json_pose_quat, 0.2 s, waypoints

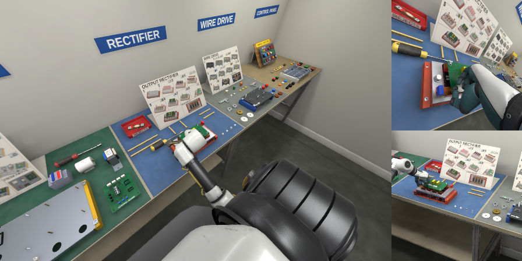R 421 -318 84, 7 -5 -100, 84 -53 9, 6, tips 18 32 106, 18 62 108, 6 43 72, -10 40 65, -21 39 59. Base. Head -40 48. Camera 52 -52 699, 51 -43 -74, -64 -77 0
{"arm": {"position": [0.421, -0.318, 0.084], "rotation": [0.038, 0.874, 0.484, 0.020], "gripper": 0.006, "thumb": [0.018, 0.032, 0.106], "index": [0.018, 0.062, 0.108], "middle": [0.006, 0.043, 0.072], "ring": [-0.010, 0.040, 0.065], "little": [-0.021, 0.039, 0.059]}, "base": [0.000, 0.000, 0.000], "head": [-0.696, 0.835]}

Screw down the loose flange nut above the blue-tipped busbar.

{"arm": {"position": [0.420, -0.318, 0.084], "rotation": [0.033, 0.757, 0.652, 0.028], "gripper": 0.007, "thumb": [0.018, 0.031, 0.107], "index": [0.017, 0.063, 0.108], "middle": [0.006, 0.043, 0.074], "ring": [-0.010, 0.040, 0.066]}}
